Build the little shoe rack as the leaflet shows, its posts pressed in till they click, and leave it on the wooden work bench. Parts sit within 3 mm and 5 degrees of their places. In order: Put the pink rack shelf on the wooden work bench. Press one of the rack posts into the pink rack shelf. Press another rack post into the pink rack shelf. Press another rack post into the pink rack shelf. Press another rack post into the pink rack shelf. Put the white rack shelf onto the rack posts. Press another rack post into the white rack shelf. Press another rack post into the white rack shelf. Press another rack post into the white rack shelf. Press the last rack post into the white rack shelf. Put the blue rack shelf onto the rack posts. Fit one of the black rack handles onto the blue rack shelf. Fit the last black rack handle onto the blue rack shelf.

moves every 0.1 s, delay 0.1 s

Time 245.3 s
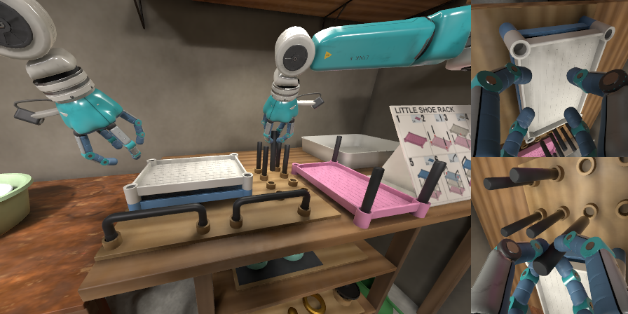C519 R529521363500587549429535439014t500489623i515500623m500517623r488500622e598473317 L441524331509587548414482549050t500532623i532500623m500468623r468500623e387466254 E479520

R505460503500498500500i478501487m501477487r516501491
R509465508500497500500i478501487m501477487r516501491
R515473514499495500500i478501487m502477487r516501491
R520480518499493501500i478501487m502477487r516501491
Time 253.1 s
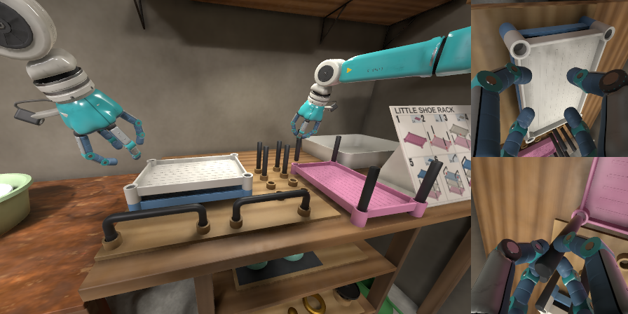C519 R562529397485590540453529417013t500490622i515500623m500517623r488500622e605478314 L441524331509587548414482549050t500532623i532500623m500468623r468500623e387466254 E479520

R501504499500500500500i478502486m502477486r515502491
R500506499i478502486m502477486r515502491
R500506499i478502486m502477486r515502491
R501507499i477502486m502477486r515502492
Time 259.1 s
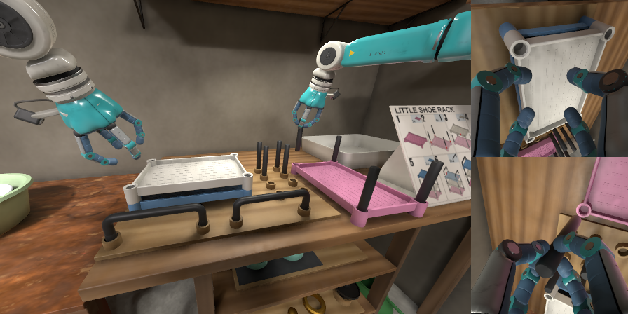C519 R562512397486590540453530417013t500490622i515500623m500517623r488500622e605469314 L441524331509587548414482549050t500532623i532500623m500468623r468500623e386466254 E479520

R500459499i478500487m501477488r516500491
R500475499
R500495499t500513493m501477488
R500514499m501477487
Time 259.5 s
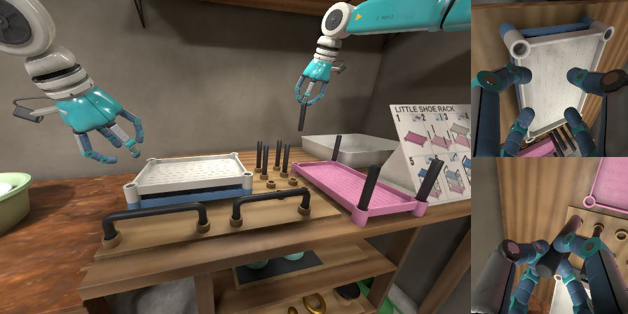C519 R562498397486590540453529417013t500491622i515500623m500517623r488500622e604464314 L441523331509587548414482549050t500532623i532500623m500468623r468500623e386466254 E479520

R501532500
R501544500
R500546499
R500542499m501477487
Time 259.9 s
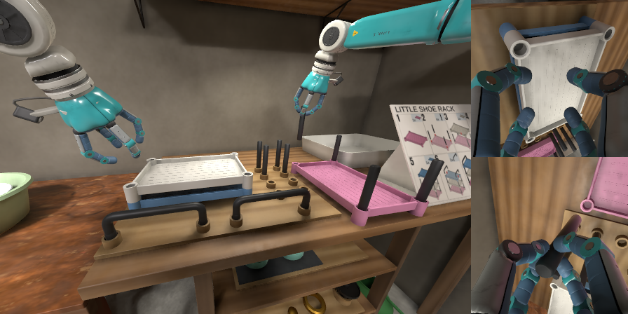C519 R562513397486591540453529417013t500490623i515500623m500517623r488500622e605471314 L441524331509587548414482549050t500532623i532500623m500468623r468500623e386466254 E479520

R500530499m501477487
R500521499m501477487
R500510499m501477487
Rm501477487
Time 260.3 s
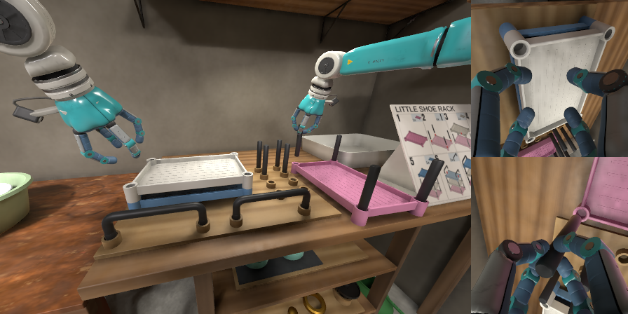C519 R562526397485591540453529417013t500490623i515500623m500517623r488500622e606476314 L441523331509587548414482549050t500532623i532500623m500468623r468500623e386466254 E479520

Rm502477486
Rm502477486
Rm502477487
Rm502477487r515500491
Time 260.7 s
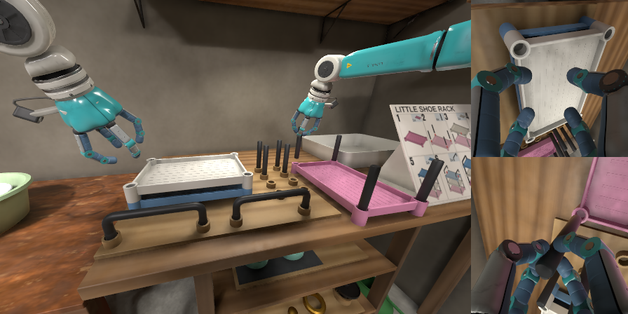C519 R562526397485591540453529417013t500490623i515500623m500517623r488500622e606476314 L441524331509587548414482549050t500532623i532500623m500468623r468500623e386466254 E479520

Rm502477487
R501497500m502477487
Rm502477487
Rm502477487
R500499499i478500486m502477487
Rm502477487
R500501499m502477487
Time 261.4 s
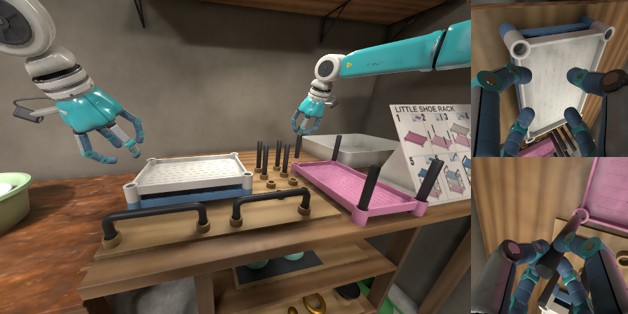C519 R562526397485590540453529417013t500490623i515500623m500517623r488500622e605476314 L441524331509587548414482549050t500532623i532500623m500468623r468500623e386466254 E479520

R501504499498500500500m502477487
R502506499m502477487
R501506500m502477487
R500505499m502477487
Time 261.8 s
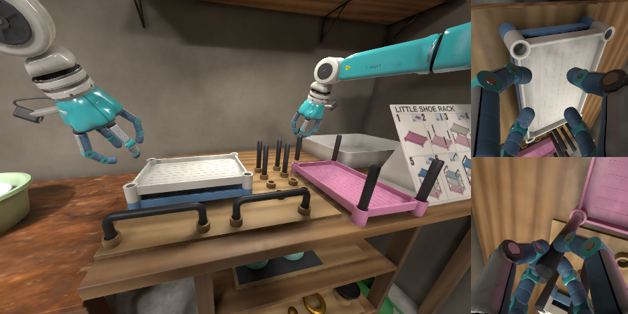C519 R562529397485591538453528416013t500490623i515500623m500517623r488500622e605477314 L441524331509587548414482549050t500532623i532500623m500468623r468500623e386466254 E479520

R500505499m502477487r515500492
R501505499m502477487
R501506499t501513492m502477487
R500506499t501513492m502477487
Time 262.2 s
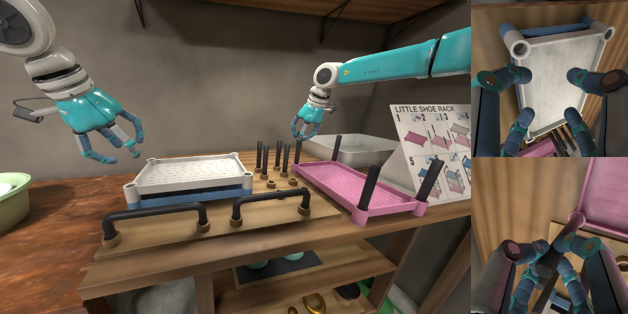C519 R562532397485591538453528416013t500490623i515500623m500517623r488500622e605478314 L441524331509587548414482549050t500532623i532500623m500468623r468500623e386466254 E479520

R500505499t501513492m502477487
R501504499t501513492m502477486
R501503500m502477486
R500502500m502477487
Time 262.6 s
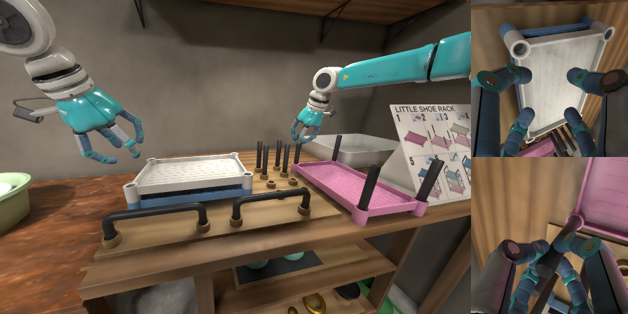C519 R562534397485591538453528416013t500490623i515500623m500517623r488500622e604479314 L441524331509587548414482549050t500532623i532500623m500468623r468500623e386466254 E479520

R500500499m502477487
Rm502477487
Rm502477487
Rt501512493m502477487
Rt501512493m502477487
R500500499t501512493m502477487
Rt501513493m502477487
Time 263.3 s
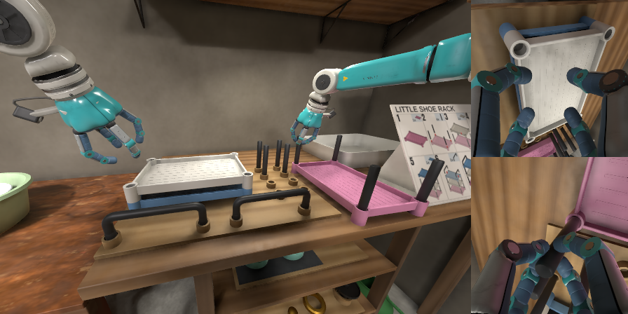C519 R562535397485591538453528416013t500490623i515500623m500517623r488500622e604480314 L441524331509587548414482549050t500532623i532500623m500468623r468500623e386466254 E479520

Rt501513493m502477487
Rt501512493m503477487
Rm503477487
Rm503477487
Rm503477487
R501499499m503477487
Rt501513493m503477487
Rt501513493i477500486m503477487
R500499499t501513493m503477487
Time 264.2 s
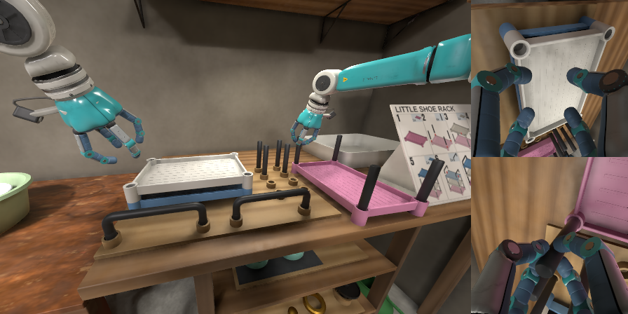C519 R562535397485591538453528416013t500490623i515500623m500517623r488500622e604480314 L441524331509587548414482549050t500532623i532500623m500468623r468500623e386466254 E479520

Rm503477487
Rt501513492m503477487
Rt501513492m503477487
R500498499499500500500t501513492m503477487
R500499500t501512493m503477487
R500500500t501512493m503477487
Rt501512492m503477486
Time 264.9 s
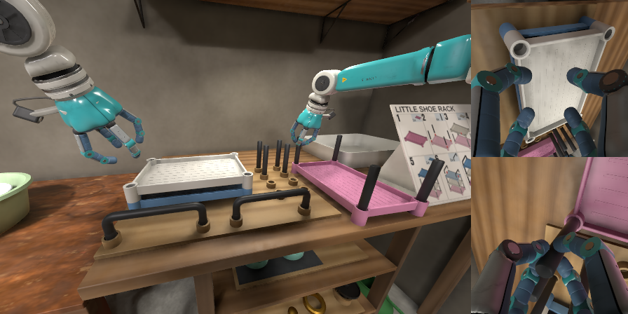C519 R562536398485592538453527416013t500490623i514500623m500517623r488500622e604480315 L441524331509587548414482549050t500532623i532500623m500468623r468500623e386466254 E479520

Rt501512493m503477487
Rt501513492i476500484m503476485r516500491
Rt501514491i475500483m503474484r517500490
R501500499t501517489i472500480m503471481r521500487
R501503499t501518489i471500479m503470480r522500486
R500506499t501517489m503470480
R500507499t501517489m503470480
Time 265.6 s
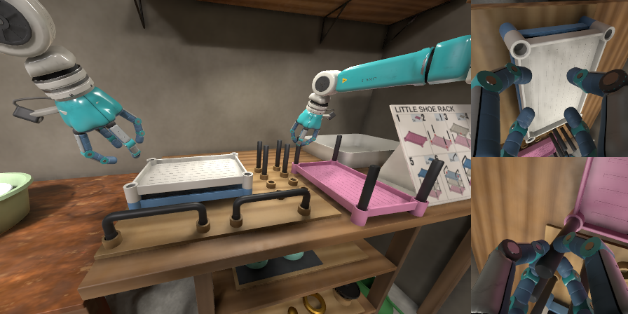C519 R562536398485591538453527416012t500491622i514500622m500517623r488500622e604480315 L441523331509587548414482549050t500532623i532500623m500468623r468500623e386466254 E479520

Rt501517489m503470480
Rt501517489m503470479
Rt501517489m503470479
Rt501517489m503470480
R501509500t501517489m503470480
R501512500t501517489m503470480
R500512499t501517489m503470480
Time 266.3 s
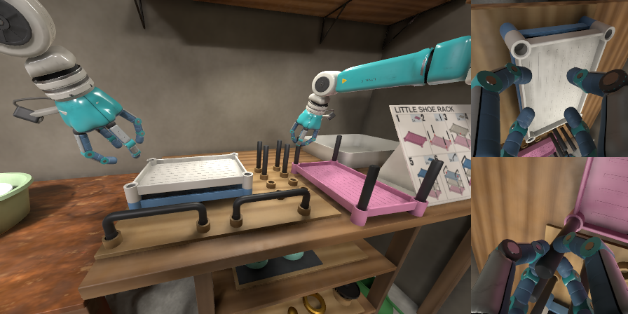C519 R562536398485591538453528416013t500491622i514500622m500517623r488500622e604481315 L441523331509587549414482549050t500532623i532500623m500468623r468500623e387466254 E479520

Rt500518488i473500482m500471481r525500483
R501507499
R501503499
R501500500
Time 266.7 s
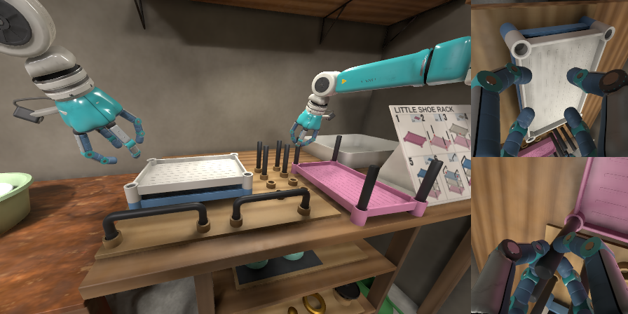C519 R562536398485591538453527416012t500491622i514500622m500517623r489500622e604480315 L441524331509587548414482549050t500532623i532500623m500468623r468500623e387466254 E479520

R501497500
hold
R500497499501500500500t500516490i475500484m500474484r520500486
Rt500513493i479500488m500478488r516500490
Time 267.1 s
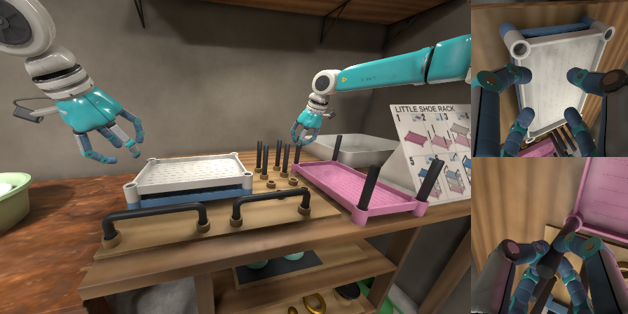C519 R563536397486592537453527416012t500491622i515500623m500517623r489500622e604480314 L441523331509587548414482549050t500532623i532500623m500468623r468500623e386466254 E479520

hold
hold
R500498500t500513492
R500497500
R500496499
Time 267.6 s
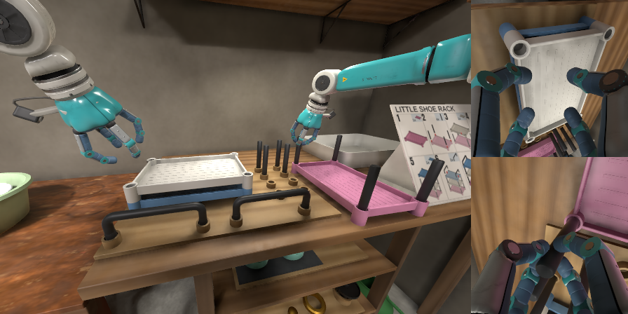C519 R562535397486591538453527416013t500490623i515500623m500517623r489500622e604480314 L441523331509587548414482549050t500532623i532500623m500468623r468500623e386466254 E479520

R500495499
hold
hold
hold
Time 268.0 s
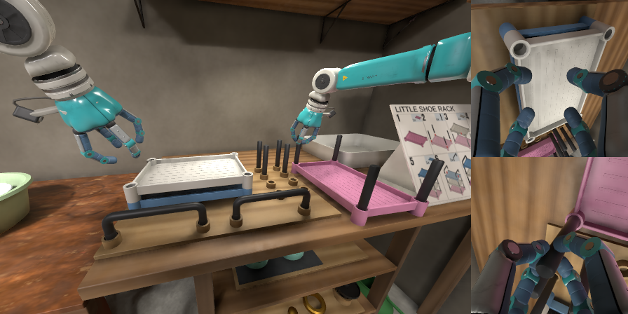C519 R562534397486591538453527416013t500491622i515500623m500517623r489500622e604480314 L441523331509587548414482549050t500532623i532500623m500468623r468500623e386466254 E479520

R501492499
R500484499
R500479499
R500480498
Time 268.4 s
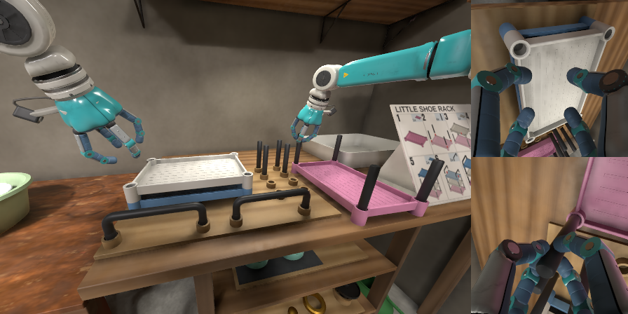C519 R562530397486591538453528416013t500491622i515500623m500517623r489500622e604477314 L441523331509587548414482549050t500532623i532500623m500468623r468500623e386466254 E479520

R497487491
R493494482
R488498472
R483497464
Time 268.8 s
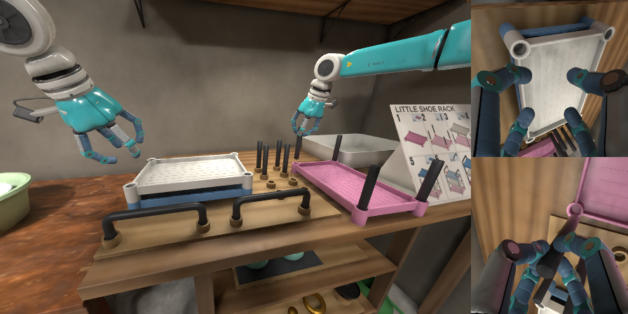C519 R560526392486591538453527416013t500491622i515500623m500517623r489500622e609475312 L441524331509587548414482549050t500532623i532500623m500468623r468500623e386466254 E479520

R480497459
R477497457
R473496461
R470496466
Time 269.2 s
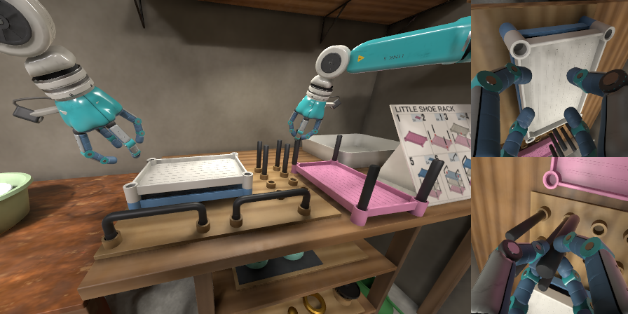C519 R551526375486591538453527416013t500491622i515500623m500517623r489500622e613473309 L441523331509587548414482549050t500532623i532500623m500468623r468500623e386466254 E479520

R466496475
R464498483
R468502489e480503512
R475507493i478500487m501478488r516500491
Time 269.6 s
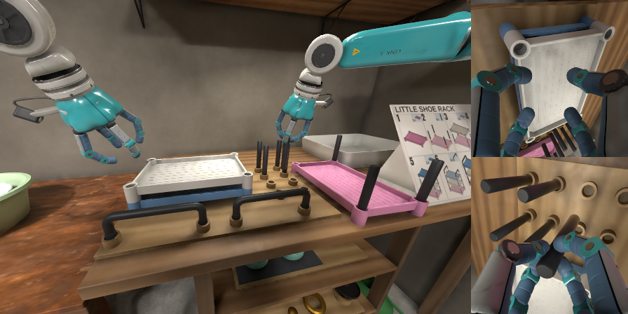C519 R536525365485592537453527416013t500491622i515500623m500517623r489500622e606474313 L441524331509587548414482549050t500532623i532500623m500468623r468500623e387466254 E479520

R485511495
R494512498m501478488
R499507499m501478488
Rm501478488
